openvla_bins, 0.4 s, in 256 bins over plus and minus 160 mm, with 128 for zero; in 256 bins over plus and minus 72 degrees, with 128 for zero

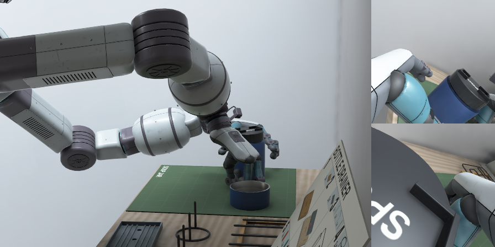R 148 177 1589, 0 98 18, 58 15 -80, 9, tips 25 37 133, 26 79 135, 8 54 93. L 178 76 1755, -8 52 -85, -99 2 11, 119, tips 22 14 152, 30 -130 153, 6 -130 155. Base. Camera 505, -2 -98 -21

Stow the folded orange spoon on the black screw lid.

128 127 128 128 128 128 5 127 131 128 128 124 128 128 128 128 128 128 128 128 128 128 255 128 128 128 128 128 128 128 128 128 128 128 128
